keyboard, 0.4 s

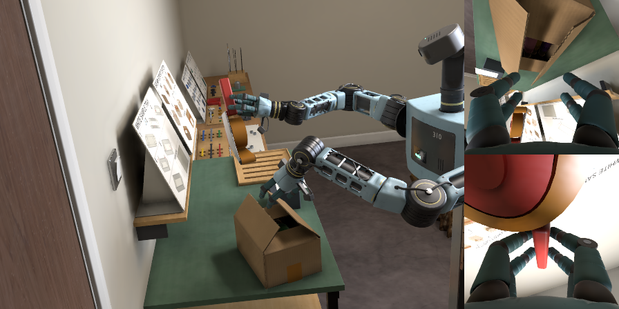R -55 512 1763, -96 -27 -2, 15 -49 -86, 16, tips 19 -15 130, 19 17 130, -19 16 130, -19 -16 130. L 56 694 1396, -39 77 51, -79 0 -61, 64, tips 19 40 131, 19 -40 131, -19 -40 131, -19 40 131. Base. Camera 1756, -4 37 93, 99 11 0

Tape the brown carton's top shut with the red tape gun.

R> a2 f48 w7 k5 l2 x15 L> d7 f32 s4 q1 x1
